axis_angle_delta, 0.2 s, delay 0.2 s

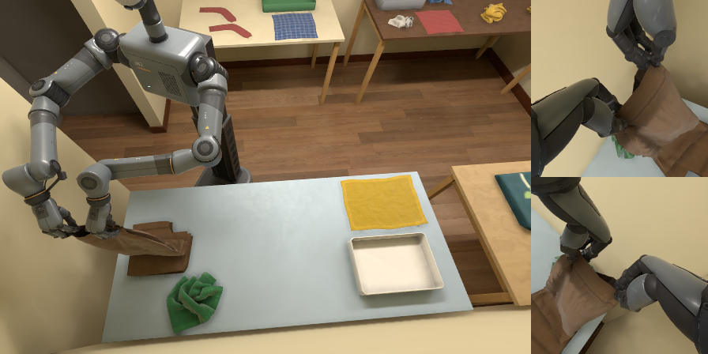R 729 -29 466, -1 11 -99, 75 66 7, 0, tips 16 46 120, 24 54 124, 6 54 124, -13 50 121. L 687 79 446, -1 11 -99, -100 -10 0, 1, tips 14 -35 124, 24 -51 125, 6 -54 127, -13 -48 121. Base. Camera 720 690 1329, -43 -18 -88, -37 93 0

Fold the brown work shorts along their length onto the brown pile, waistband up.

right position: -3.7 -1.4 0.5; rotation: -0.08 0.63 0.77 2.3; thumb: 0.5 2.2 -1.1; index: -0.2 -1.7 -0.8; middle: 0.0 -0.7 -0.3; ring: 0.0 0.1 0.0
left position: -4.1 -1.6 0.7; rotation: -0.03 0.62 0.78 2.4; gripper: 0.0; thumb: 0.7 -3.6 -1.7; index: -0.2 2.2 -1.1; middle: 0.0 1.4 -0.7; ring: 0.0 0.0 0.0
base: 0.0 0.0 0.0
